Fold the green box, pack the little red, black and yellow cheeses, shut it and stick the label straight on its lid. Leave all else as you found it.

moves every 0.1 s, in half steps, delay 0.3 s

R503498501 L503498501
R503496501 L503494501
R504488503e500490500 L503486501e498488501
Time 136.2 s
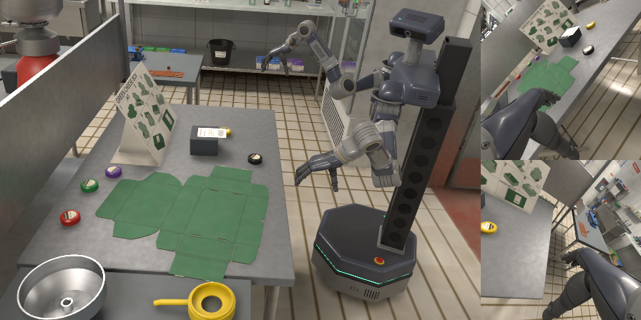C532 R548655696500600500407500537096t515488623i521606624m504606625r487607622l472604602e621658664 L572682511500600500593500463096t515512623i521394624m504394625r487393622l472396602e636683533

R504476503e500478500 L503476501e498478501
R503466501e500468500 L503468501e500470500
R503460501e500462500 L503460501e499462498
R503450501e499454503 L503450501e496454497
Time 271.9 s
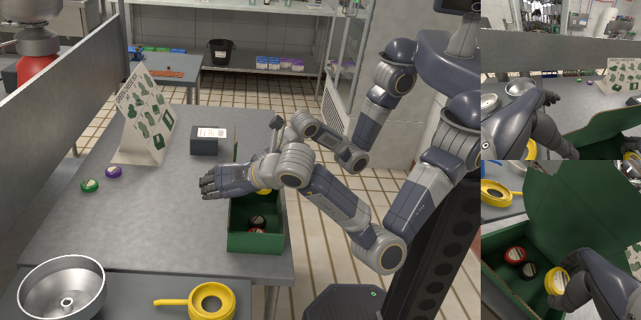C532 R527682504500600500402500481052t516510624i520578625m504577626r488572622l473573609e607676544 L502637444497575566600500504096t515512623i521394624m504394625r488393621l472396602e586653411

R494528501
R487560502
R490574503
R496574502500500500500
R498560501t499510500i500495500
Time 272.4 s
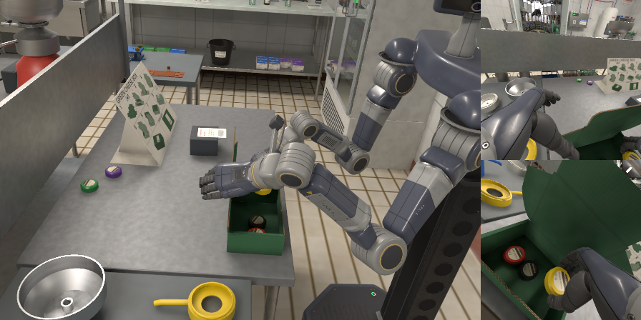C532 R527685504500600500402500481052t516510624i520578625m504577626r488572622l473573609e608676545 L502637444497575566600500504096t515512623i521394624m504394625r488393621l472396602e586653411

R501540502
R503528501
R503524501
R503514501
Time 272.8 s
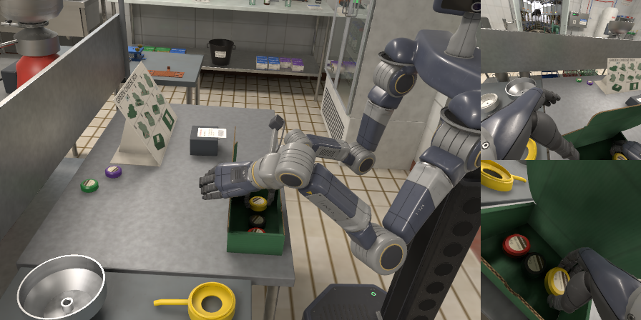C532 R525700505500600500402500481052t516510624i520578625m504577626r488572622l473573609e613677547 L502637444497575566600500504096t515512623i521394624m504394625r488393621l472396602e586653411

hold
hold
Rt500507500i500496500m500496499
Rt500502500i500499500m500499500
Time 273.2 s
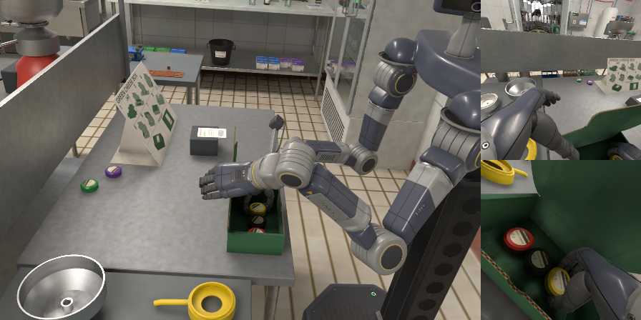C532 R525706505500600500402500481052t515510625i521578626m504577626r488572622l473573609e616678547 L502637444497575566600500504096t515512623i521394624m504394625r488393621l472396602e586653411

Rt500499500i500501500m500501500r500501500l500501500
Rt500498500i500502500m500502500r500503500l500503500
Rt500497500i500503500m500503500r500504500l500504500
Rt500496500i500504500m500504500r500505500l500505500
Rt500492500i500511500m500512500r500517500l500517499
Rt500496500r500514500
Rr500512499
Ri500502499
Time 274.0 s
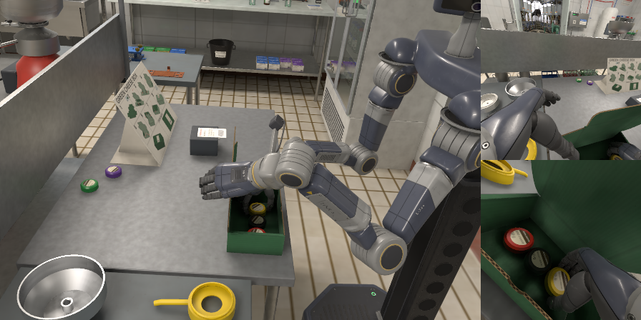C532 R525706505500600500402500481061t515506625i521582626m504581626r488576622l473578609e616678547 L502637444497575566600500504096t515512623i521394624m504394625r488393621l472396602e586653411

R501494502
R501474502
R501450502
R504434500
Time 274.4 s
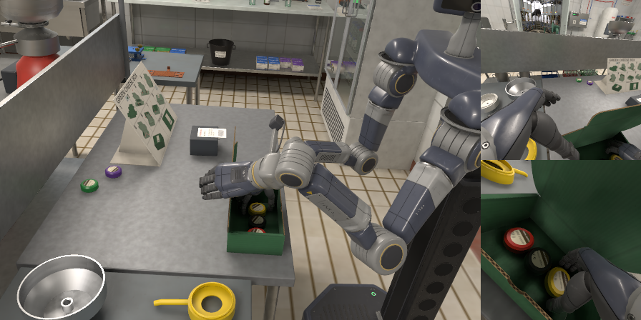C532 R525706505500600500402500481073t515503625i521591626m504591626r488590621l473593608e616678547 L502637444497575566600500504096t515512623i521394624m504394625r488393621l472396602e586653411

R507428501
R510424502
R512426501
R509454500
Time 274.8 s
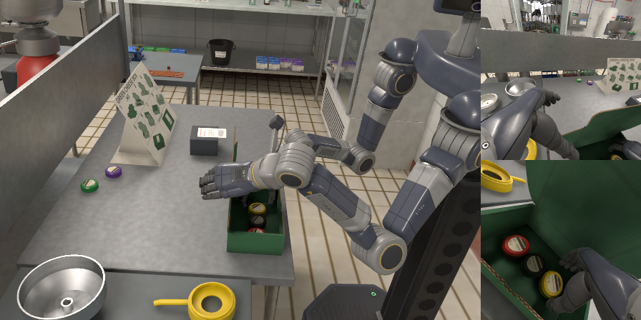C532 R525694505500600500402500481073t515503625i521591625m504591626r488591621l473593608e611677546 L502637444497575566600500504096t515512623i521394624m504394625r488393621l472396602e586653411

hold
hold
hold
R504474531484502499500t500502499i500495500m500496499r500495500l500496501 L503532496500504500500t500496501i500504501m500505500r500504500l500503502
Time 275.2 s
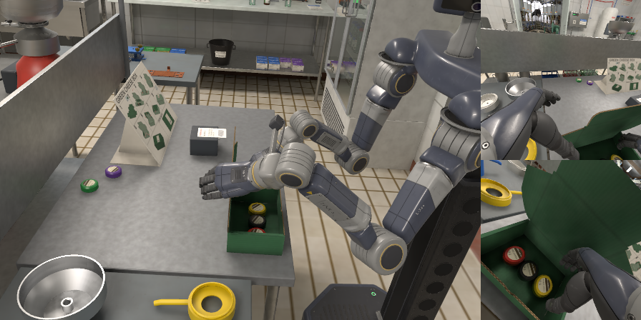C532 R527682504500600500402500481073t515503625i521591625m504591626r488591621l473593608e607676544 L502637444497575566600500504096t515512623i521394624m504394625r488393621l472396602e586653411

R510450560470506497500t500510499i500487500m500488499r500487500l500489501 L503566492500508500500t500488501i500512501m500513500r500512500l500509505
R512442572463506498500t500510500i500487501m500488500l500488501 L503578492500508500500t500489501i500512501r500512500
R511444571463506498500t500512500i500487500m500488500r500488500l500488500 L504572494499506503500t500487500i500512500m500512500r500512500l501509504
R509444567465506497500t500511500i500489500m500488500r500489500l500489500 L504544496499504503500t500488500i500511500m500512500r500512500l501510503
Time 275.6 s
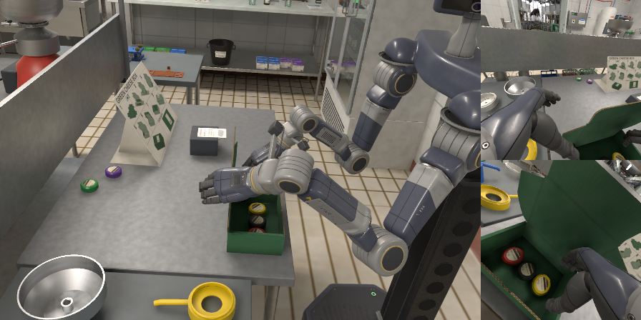C532 R527678508501600492402499483070t515504624i521588625m504589625r488589621l473590609e607676545 L502642443499575567600500502096t515510624i521397625m504396625r488395622l472397603e587655412

R506444562465506497500t500510500i500494500m500495500r500495500l500496500 Lt500487500i500512500m500512500r500512500l500509502
R499446556465506497500t500509500i500495500m500495500r500495500l500496500 Lt500486500i500512500m500512500r500512500l500512501
R492448547465506497500t500503500m500497500 Lt500488500i500512500m500512500r500512500l500513500
R480448532462506496500t500503500 L501498502t500490500i500512500m500512500r500512500l500512500
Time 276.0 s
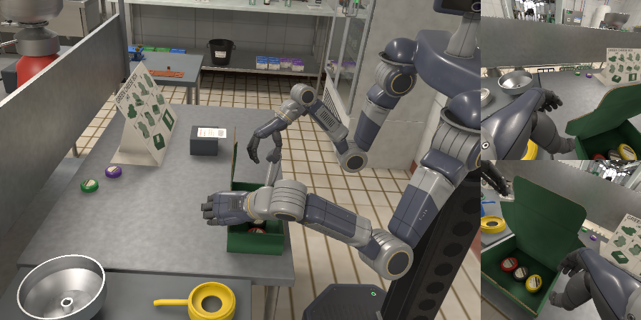C532 R529666522501594465401497488040t515518624i521572625m504573625r488573621l473574609e607676548 L502654441501575567600501498066t515494624i521413625m504413625r488412622l473410609e592660414

R472450521462504496500t500503500i500497500m500499500 Lt500491500i500505500m500505500r500507500l500505500
R462450508465504497500t500501500i501500500m500499500 Lt500498500i500505500m500505500r500505500l500505500
R453452499465506497500i500501500 Lt500498500r500503500
R446454491465506497500 Lt500499500m500501500
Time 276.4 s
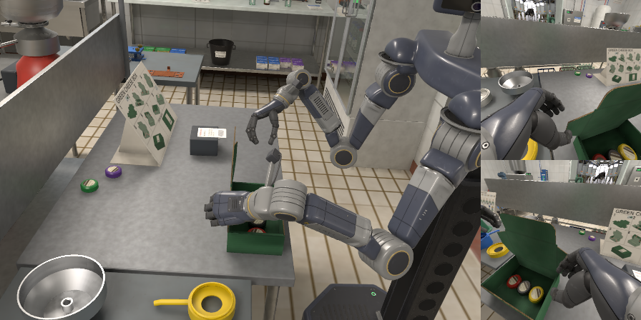C532 R525652530502578438400497493030t515524624i521568625m504569625r488570621l473572609e598673550 L502654441500575566600501498035t515479624i521429626m504428625r488428622l473425609e592660414

R445454487465508497500 Lt501489497i500506498m500503499
R445454485463508498500 Lt500497500i500502500m500501500
R448458481466506499500 Lt501492498i500505499m500503499
R463482462477504498500 Lt499504502i501497501m500499501
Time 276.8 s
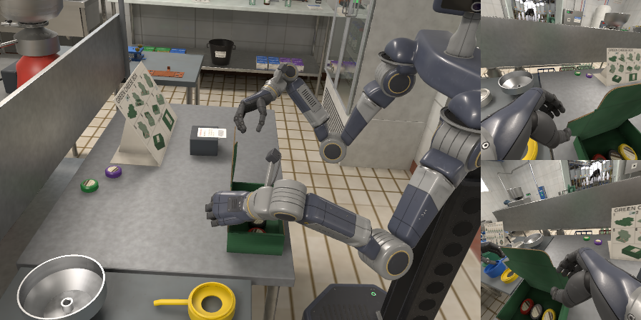C532 R513641528500559419400498499030t515524624i521569625m504569625r488570621l473572609e589668549 L502654441500575566600501498029t515475624i521432625m504430625r488430622l473429609e592660414

R482508442488502499500
R496520442496502500500 Lt499505501
R500518455498502501500
R502510477
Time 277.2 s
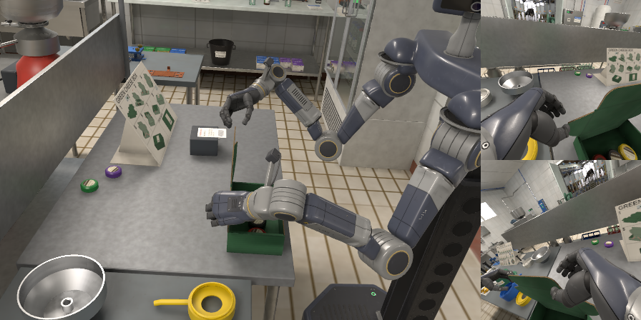C532 R504637519499543410400500501030t515524624i521569625m504569625r488570621l473572609e587667546 L502654441500575566600501498027t515474624i521433625m504431625r488431622l473429609e592660414

R502504495
hold
hold
Rt500504500i500495500m500496500r500496500l500496500
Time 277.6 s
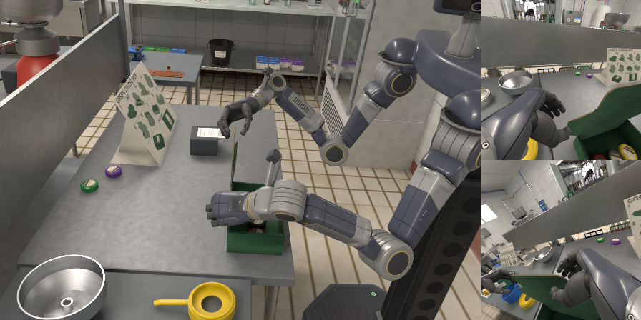C532 R504639513498542409400499502030t515524624i521569625m504569625r488570621l473572609e590668544 L502654441500575566600501498029t515475624i521431625m504431626r488431622l473429609e592660414

Rt500505500m500495500l500495500
Ri500494500m500495500r500496500
Rt500504500i500494500m500495500r500496500l500495500
Rt500504500i500494500m500495500r500496500l500495500
Rt500504500i500494500m500495500r500496500l500495500
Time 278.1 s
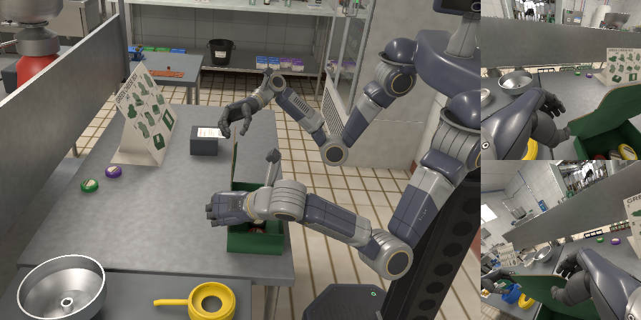C532 R504639513498542409400499502022t515528624i521565626m504565625r488566621l473568609e590669544 L502654441500575566600501498029t515476624i521431625m504431626r488431622l473429609e592660414

Rt500504500i500494500m500495500r500496500l500495500
Rt500504500i500494500m500495500r500496500l500495500
Rt500504500i500494500m500495500r500496500l500495500
Rt499505500i500495500m500495500r500495500l500495500
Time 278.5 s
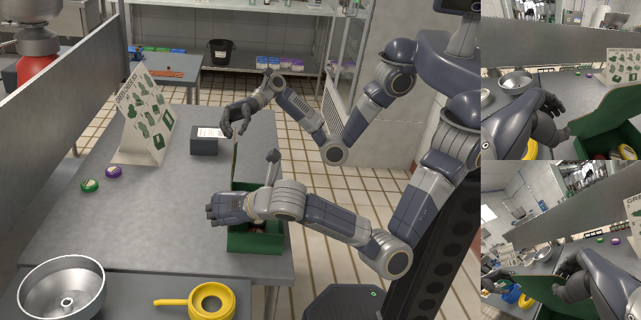C532 R504639513498542409400499502013t515532624i521559626m504560625r488562621l473563609e590669544 L502654441500575566600501498029t515476624i521431625m504431626r488431622l473429609e592660414

Rt499505500m500495500r500495500l500495500
Rt500505500r500495500l500496500
Rt501506498i500494498m500499499r500491500l500493500
Rt501512495i499491497m501498498
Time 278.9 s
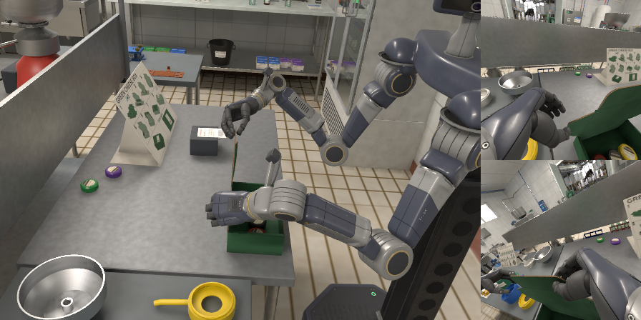C532 R504639513498542409400499502002t515536625i521553626m504554625r488557621l473557609e590668544 L502654441500575566600501498029t515476624i521431625m504431626r488431622l473429609e592660414

Rt502517492i499488495m501496497r500497499
Rt502518493i499490496r500496498
Rt502519493i499490496m500496498
Rm500496499r501497499
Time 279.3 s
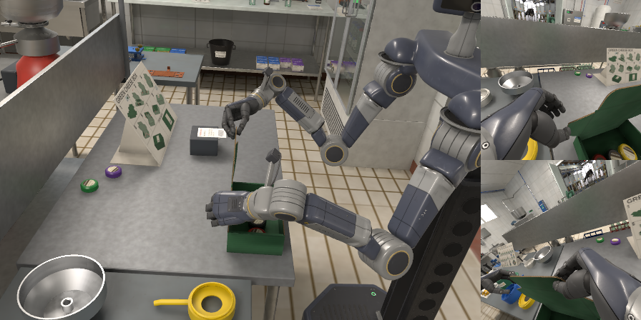C532 R504639513498542409400499502000t515537625i521551626m504552625r487551623l472550610e590668544 L502654441500575566600501498029t515476624i521431625m504431626r488431622l473429609e592660414

R503498501499500503500r501496498
R510500502501500515500i500489496
R516502501501500529500
R521502501500500536500
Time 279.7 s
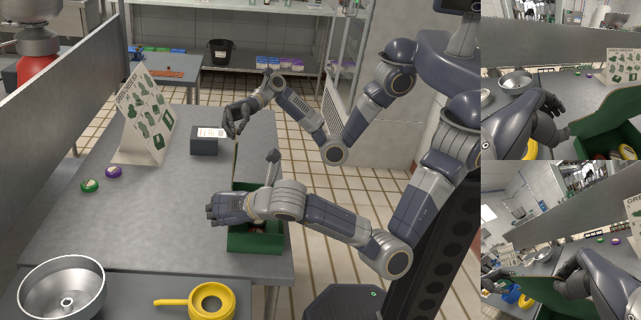C532 R504639513497542409400498502000t515538624i520551626m504551625r487551622l473549609e590669544 L502654441500575566600501498029t515476624i521431625m504431626r488431622l473429609e592660414

R521504501500500536500
R518506500500500536500i498488495r501499500
R517508498501500538500
R517510498503500537500
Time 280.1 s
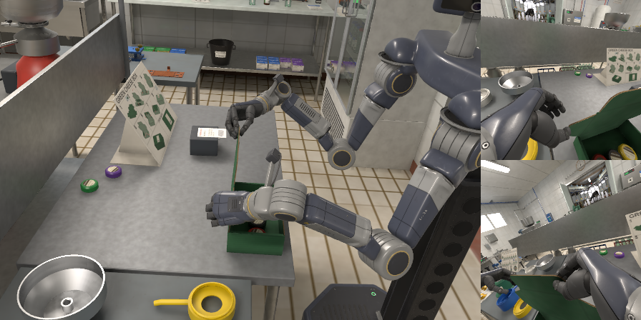C532 R507640513488541410403477502000t516538624i522551626m504550625r487549621l473549609e597672544 L502654441500575566600501498029t515476624i521431625m504431626r488431622l473429609e592660414

R518514500502500535500t499516494i499485494m500498499r500499500
R518518500500498536500
R517520498500500536500
R515524499502500535500t496513495i501484494
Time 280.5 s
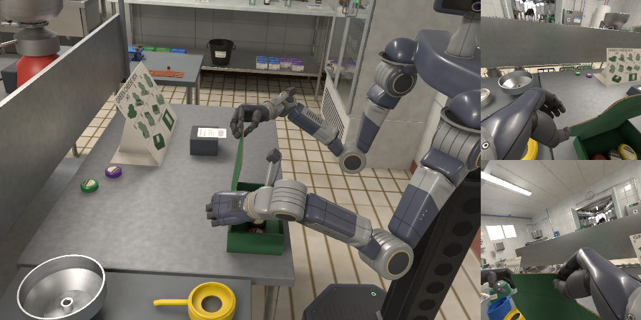C532 R510640513477537410413451502000t518540624i520554627m504550625r488548621l473549609e607676544 L502654441500575566600501498029t515476624i521431625m504431626r488431622l473429609e592660414

R515528499502500535500
R513532498503500537500t493511495
R510536497503500537500
R508538498502500535500t490509496i498482494r500499500
